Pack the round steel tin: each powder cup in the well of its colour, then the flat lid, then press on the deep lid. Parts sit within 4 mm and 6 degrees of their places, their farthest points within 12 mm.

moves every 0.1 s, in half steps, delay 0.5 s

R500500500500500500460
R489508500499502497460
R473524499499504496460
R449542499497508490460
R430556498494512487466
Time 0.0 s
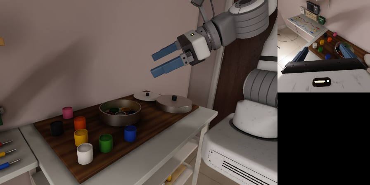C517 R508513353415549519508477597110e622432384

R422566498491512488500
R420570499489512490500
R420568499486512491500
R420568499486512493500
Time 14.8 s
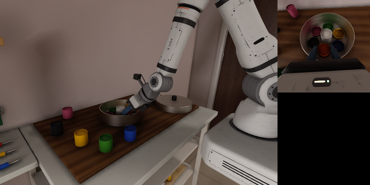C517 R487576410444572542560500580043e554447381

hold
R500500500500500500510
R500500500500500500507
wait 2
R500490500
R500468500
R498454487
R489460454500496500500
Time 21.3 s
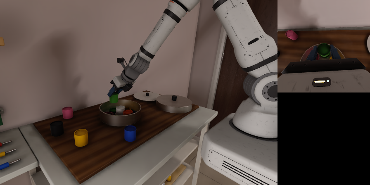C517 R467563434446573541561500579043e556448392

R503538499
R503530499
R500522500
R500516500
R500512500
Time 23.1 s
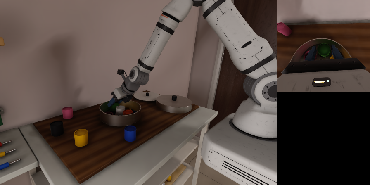C517 R468576434445573541561500579050e547454395

R420488469498470495500
R422492470498468495500
R424494470499466497500
R425496473498466499500
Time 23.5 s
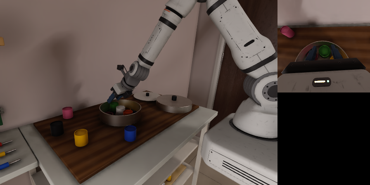C517 R465569433444573540558500581050e551451393

R428496474497466501500
R430494475499466504500
R431494473500466506500
R431496473499466508500
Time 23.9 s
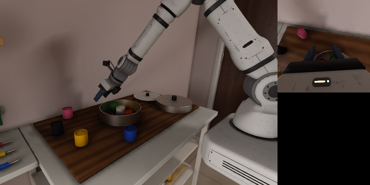C517 R448567426440575526539499592060e545456394

R429500472498468510500
R436502477500472511500
R447504481501478509500
R464506487500486506500
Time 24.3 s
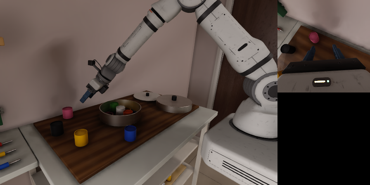C517 R433566421435575509514500599060e539462396

R481508493
R494508498
hold
R502500501500500500500
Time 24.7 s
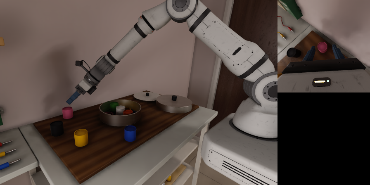C517 R419567415430571494491500600060e532471398

hold
hold
R502522501
R504542501500500500489
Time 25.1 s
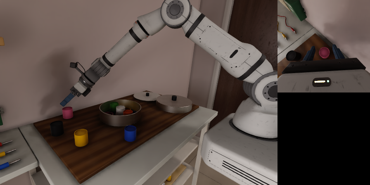C517 R415569414429569491487500599060e530473398

R504544501
R502528501
R501514498
hold
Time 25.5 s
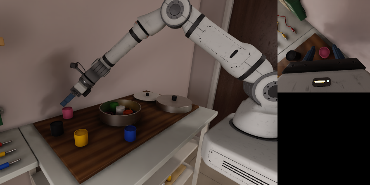C517 R415570414429569491487500599060e530474398

hold
R502498501500500500487
hold
hold
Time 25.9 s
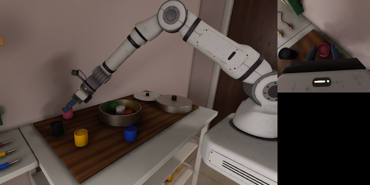C517 R416577414429570490487500599049e527477399

hold
hold
R500500500500500500490
hold
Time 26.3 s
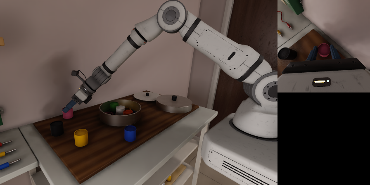C517 R416577414429570490487500599043e527477399

hold
R500488500
R504476499
R527462501500496500500
R556456503500494500500
R576454506500492500500
R589462507500490500500
R595468509500488500500
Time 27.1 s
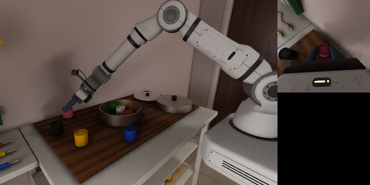C517 R416575414429570490487500599043e528476399

R595470507500488500500
R597474507500488500500
R595478507500488500500
R583488506500490500500
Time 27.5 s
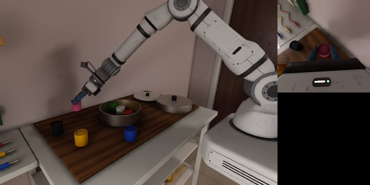C517 R431566415429569487481500598043e539463400

R566500505
R542512502501496498500
R519514500
R504512501
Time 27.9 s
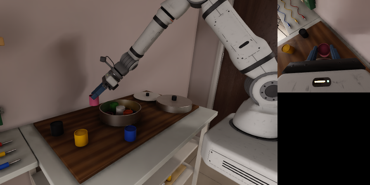C517 R452560417430569481473500596043e552452401

R499508502
hold
hold
hold
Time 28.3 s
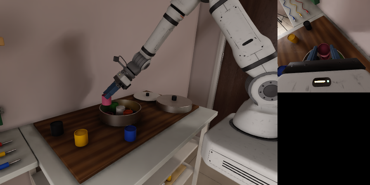C517 R462561418431570478469500595043e557450402

R502522501
R504544501
R503550503
R502542501
R503532499
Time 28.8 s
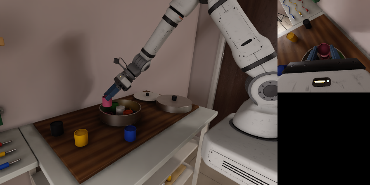C517 R462562418432570478469500595043e556450403

R500524500
R500516500
R500512500
hold
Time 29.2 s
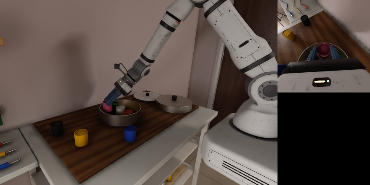C517 R462571418432570478469500595043e551455406

R500502500
hold
hold
R500500500
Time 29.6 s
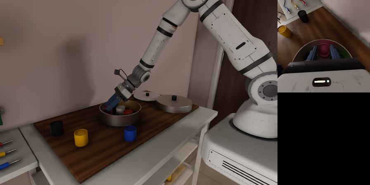C517 R462576418432570478469500595043e548458407

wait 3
R500500500500500500510
R500500500500500500507
hold
hold
R500490500
R500466500
R493452491
R471460468
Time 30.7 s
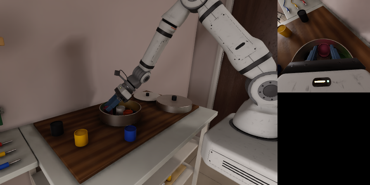C517 R462576418431569478469500595049e548458407

R448476449500498500510
R435486438500496500500
R433490433501496498500
R431494433501494498500
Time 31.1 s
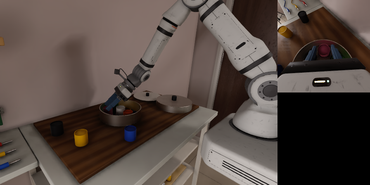C517 R462572418431569478469500595050e551454405

R429498432500494500500
R431498433500496500500
R431498431500496500500
R431500433500494500500
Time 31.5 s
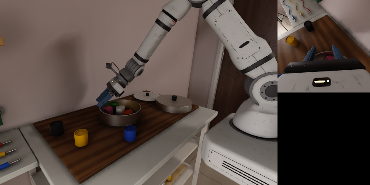C517 R451567407432570477468500595060e547455397

R435502438
R448506449500498500500
R464506464500498500500
R483508483
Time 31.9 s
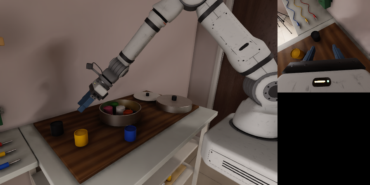C517 R435566392434570475464500593060e539461390

R495508496
hold
R500500500
R500500500
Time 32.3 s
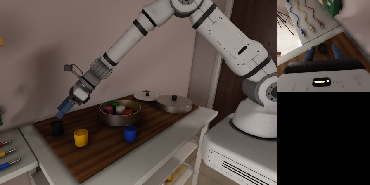C517 R422567379435571473462500592060e532467385

hold
R500508500
R502528501
R502542501500500500489
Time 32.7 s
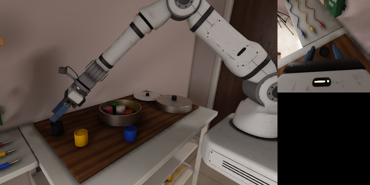C517 R421569378435571473461500592060e531468385

R502538501
R500524500
R500510500
hold
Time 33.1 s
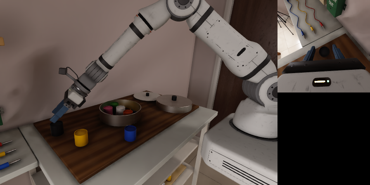C517 R421571378435571473461500592060e530469385

hold
R500498500500500500487
hold
hold
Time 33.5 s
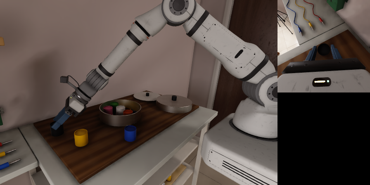C517 R421577378435571473461500592049e528473386

hold
hold
R500500500500500500490
hold
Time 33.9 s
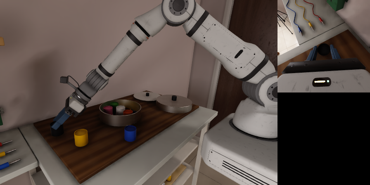C517 R421577378435571473461500592043e528473386

hold
R502488501
R506478502
R527464514500496500500
R550458526500492500500
R571460538500490500500
R581468542500488500500
R584474543498486499500
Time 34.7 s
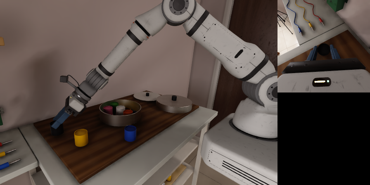C517 R421575378435571473461500592043e529471386

R586476546498486499500
R587478546500486500500
R586478544500486500500
R588482544501486498500
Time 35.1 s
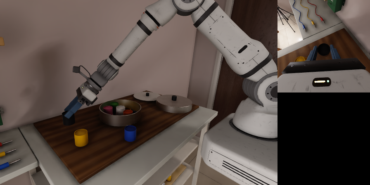C517 R435567386436570469455499589043e539461390

R586486546501486498500
R574494542500490500500
R559504532500492500500
R536512519
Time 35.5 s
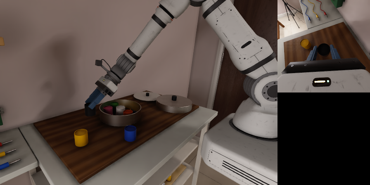C517 R454562396440570462446500584043e550453396

R516516508
R506512502
R502508501
hold
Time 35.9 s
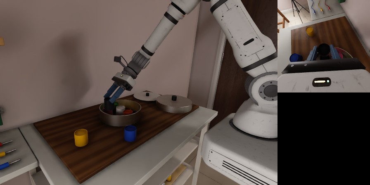C517 R470560404443570457440500580043e558449401

hold
hold
R499522502
R499542502
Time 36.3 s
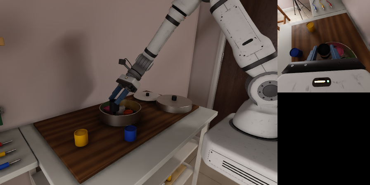C517 R472563406444571457439500579043e558449403

R499548502
R502540501
R503528499
R500520500
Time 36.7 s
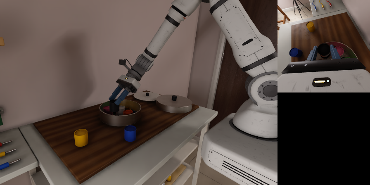C517 R472565406444571457439500579043e557450403

R500516500
R500514500
hold
hold
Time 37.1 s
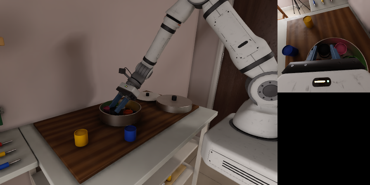C517 R472574406444570457439500579043e552455406

R500504500501500498510
R500504500501500498507
hold
hold
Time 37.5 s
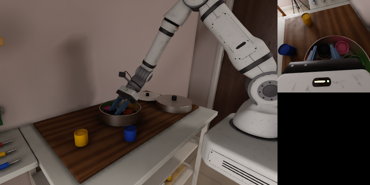C517 R472576406444570457439500579043e550456407

R501494498
R501472498
R504452495
R519452471
R535466445501500498510
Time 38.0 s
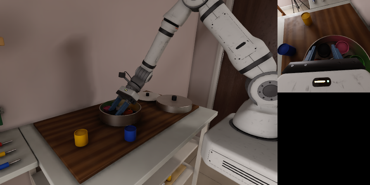C517 R472577406444571457439500579053e550457407

R544482424503498497500
R551490416504498495500
R555496413504500495500
R552500415504500495500
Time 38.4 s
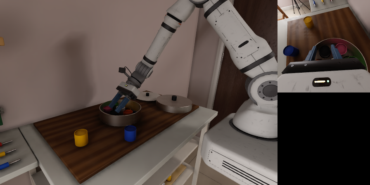C517 R474569403444571457439500579050e555451403

R543506428502500494500
R532510448501500496500
R518510473
R508510490
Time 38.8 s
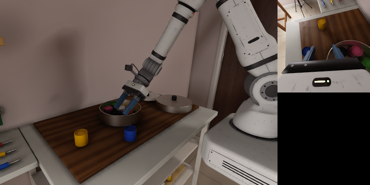C517 R485566386446574459439500579060e562444392

hold
hold
hold
R499522502
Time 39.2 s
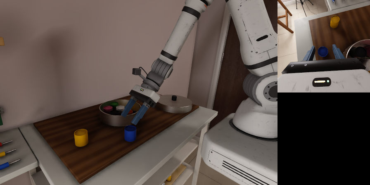C517 R492568374448576460439500579060e565441386

R499544502500500500489
R499544502
R502530501
R502514501
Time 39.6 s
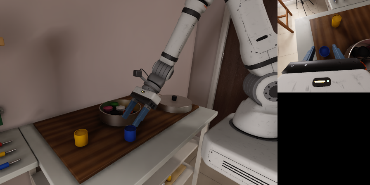C517 R492569374448576460439500579060e565442386

hold
R500500500
R500500500500500500487
R500500500
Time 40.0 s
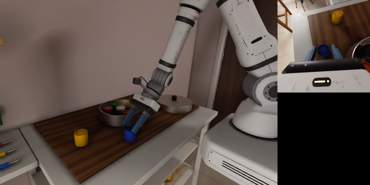C517 R492577374448576460439500579049e557446389

hold
hold
hold
R500500500500500500490
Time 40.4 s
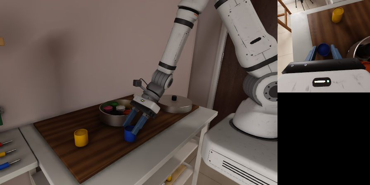C517 R492578374448576460439500579043e556447389

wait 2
R500488500
R501474503
R501450520500506500500
R502434543500512500500
R500438570500516500500
R498456593500520500500
R498472606500522500500
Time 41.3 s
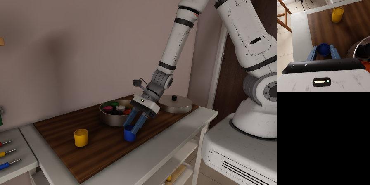C517 R492576374448576460439500579043e559445388

R502480607500522500500
R501486609500522500500
R500492606502522501500
R499502591502518501500
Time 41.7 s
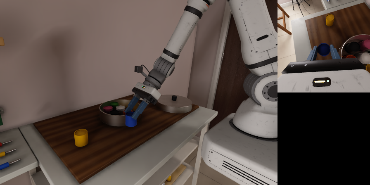C517 R492564386445575465447500585043e571439390

R500510572500514500500
R499516544
R500516519
R501512504
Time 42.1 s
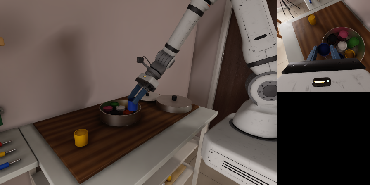C517 R492560409440575474461501592043e574440397

R500506500502502501500
hold
R500500500500500500500
R500500500
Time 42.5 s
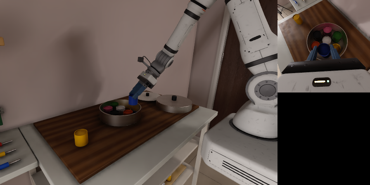C517 R492562423438575479469501595043e572442403

hold
R501502498
R500520500
R502540501
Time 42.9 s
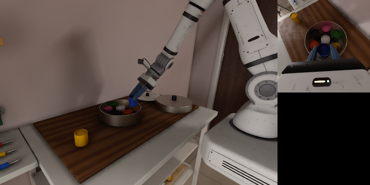C517 R492563423437575480470500595043e571442403

R500546500
R500538500
R500528500
R502522501
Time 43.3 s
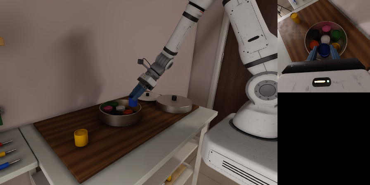C517 R492564423437575480470500595043e570443404

R502516501
R500512500
R500506500
R500502500
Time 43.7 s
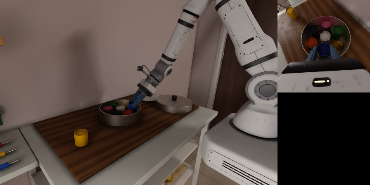C517 R492573423437575480470500595043e564447408

hold
hold
R500502500500500500510
R500502500500500500507
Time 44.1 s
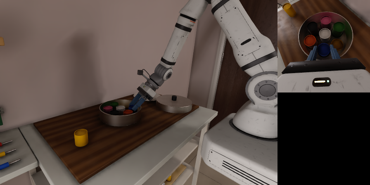C517 R492577423437575480470500595043e563449410

hold
hold
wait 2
R500484500
R500460500
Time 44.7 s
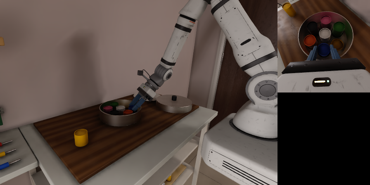C517 R492577423437575480470500595049e562449410

R491452484
R469462457501498498500
R450478433501494498510
R441488421500492500500
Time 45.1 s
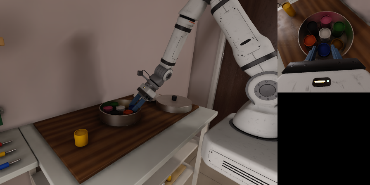C517 R492576423437575480470500595050e563448409

R441492417500492500500
R439494416501494498500
R439496416501492498500
R441498417501492498500
